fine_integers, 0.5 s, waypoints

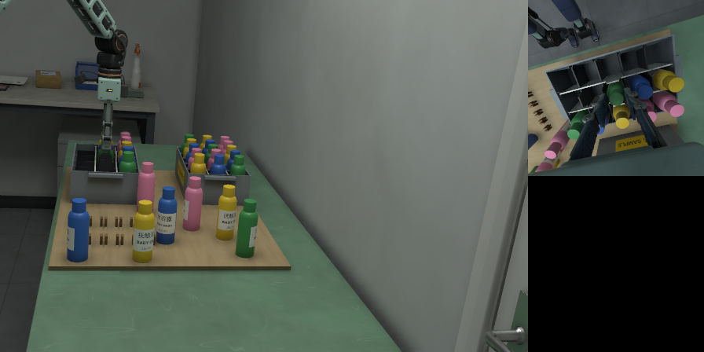R 426 269 152, 0 0 -100, -2 100 0, 38. Base. Camera 425 -1547 609, 24 93 -28, 97 -22 11
42572,26910,15155,293,-31371,-53,3807,0,0,0

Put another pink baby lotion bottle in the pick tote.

44581,23196,20620,291,-31323,-110,4409,9,2,1
